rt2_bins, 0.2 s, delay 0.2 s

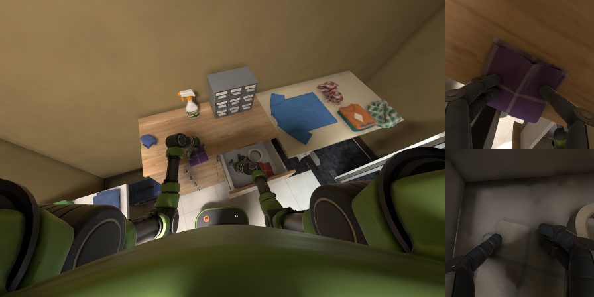R 505 -140 21, 69 3 -72, 15 -98 11, 54, tips 0 -36 146, 12 36 146, -12 36 146. L 504 130 180, 0 0 -100, 59 -80 0, 60, tips 0 39 146, 12 -38 147, -12 -38 146. Base. Camera 95 -5 1015, 45 -4 -89, -8 -100 0

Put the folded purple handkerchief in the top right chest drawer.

0 129 129 128 129 125 140 140 128 128 128 128 128 128 128 128 128 128 128 128 128 128 128 134 128 128 128 128 128 128 128 128 129 128 128 128
